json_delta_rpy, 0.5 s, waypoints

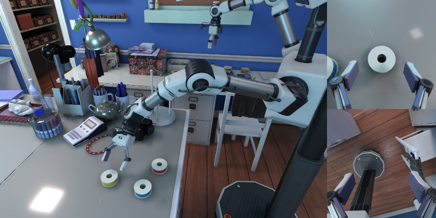R 564 -247 322, 0 0 -100, 0 -100 0, 96. L 598 707 67, 0 71 -71, 100 0 0, 84. Camera 120 1090 684, 45 -72 -53, -85 -53 -1

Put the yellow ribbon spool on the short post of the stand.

{"right": {"position": {"x": -0.2, "y": -0.2, "z": 0.0}, "rotation": {"roll": 0.1, "pitch": -0.1, "yaw": 0.0}}, "left": {"position": {"x": -0.6, "y": 30.2, "z": -42.2}}}
